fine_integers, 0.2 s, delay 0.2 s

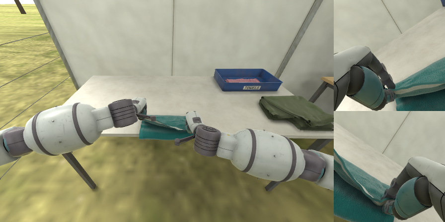R 732 -117 41, 44 -1 -90, 90 -1 44, 0, tips 21 48 154, 32 63 155, 6 61 154. L 764 126 90, 32 0 -95, -95 0 -32, 0, tips 22 -52 152, 29 -71 154, 6 -67 153. Base. Head 0 39. Camera 235 0 555, 78 0 -63, 0 -100 0
73175,-11666,4061,19755,19534,4554,0,2066,4760,15408,3212,6317,15521,604,6129,15429,76419,12593,8951,-20456,20484,-3319,0,2209,-5169,15167,2926,-7051,15414,604,-6701,15280,0,0,0,11,6809

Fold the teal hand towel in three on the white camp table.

73934,-11665,6068,19763,19541,4537,0,2468,7625,14265,2841,4420,14713,665,5395,15053,76845,12590,9586,-20266,20300,-3615,0,2447,-7129,14377,2893,-5516,14804,647,-6353,15120,1,6,-2,19,6810
